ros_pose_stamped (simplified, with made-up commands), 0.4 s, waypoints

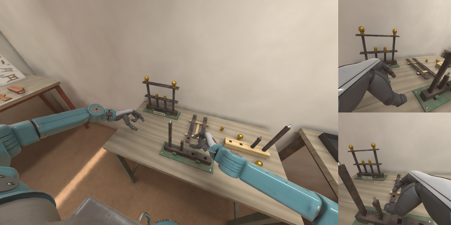R 494 30 161, 11 71 -69, 99 -13 3, 23, tips 15 20 124, 16 74 125, 6 43 70. L 485 344 178, 0 -71 -71, -100 0 0, 36, tips 15 -11 124, 15 -82 125, 6 -43 75. Base. Head 21 42. Camera 137 30 656, 70 26 -67, 35 -94 0
right_pose: {position: {x: 0.4941, y: 0.0303, z: 0.1610}, orientation: {x: -0.686, y: -0.613, z: -0.304, w: 0.247}}
right_gripper: {position: 0.0231}
right_thumb: {thumb_x: 0.0154, thumb_y: 0.0201, thumb_z: 0.1241}
right_index: {index_x: 0.0157, index_y: 0.0737, index_z: 0.1253}
right_middle: {middle_x: 0.0064, middle_y: 0.0426, middle_z: 0.0699}
left_pose: {position: {x: 0.4855, y: 0.3439, z: 0.1775}, orientation: {x: 0.653, y: -0.653, z: 0.271, w: 0.270}}
left_gripper: {position: 0.0363}
left_thumb: {thumb_x: 0.0153, thumb_y: -0.0114, thumb_z: 0.1243}
left_index: {index_x: 0.0153, index_y: -0.0820, index_z: 0.1251}
left_middle: {middle_x: 0.0059, middle_y: -0.0434, middle_z: 0.0747}
base: {forward: 0.0000, left: 0.0000, turn_left: 0.000}
head: {pan: 0.361, tilt: 0.729}

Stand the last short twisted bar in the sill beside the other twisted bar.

right_pose: {position: {x: 0.5309, y: -0.0931, z: 0.1715}, orientation: {x: -0.816, y: -0.423, z: -0.357, w: 0.169}}
right_gripper: {position: 0.0251}
right_thumb: {thumb_x: 0.0152, thumb_y: 0.0192, thumb_z: 0.1241}
right_index: {index_x: 0.0156, index_y: 0.0742, index_z: 0.1252}
right_middle: {middle_x: 0.0064, middle_y: 0.0432, middle_z: 0.0732}
left_pose: {position: {x: 0.4852, y: 0.3440, z: 0.1776}, orientation: {x: 0.654, y: -0.653, z: 0.270, w: 0.270}}
left_gripper: {position: 0.0357}
left_thumb: {thumb_x: 0.0154, thumb_y: -0.0116, thumb_z: 0.1243}
left_index: {index_x: 0.0153, index_y: -0.0825, index_z: 0.1251}
left_middle: {middle_x: 0.0059, middle_y: -0.0434, middle_z: 0.0748}
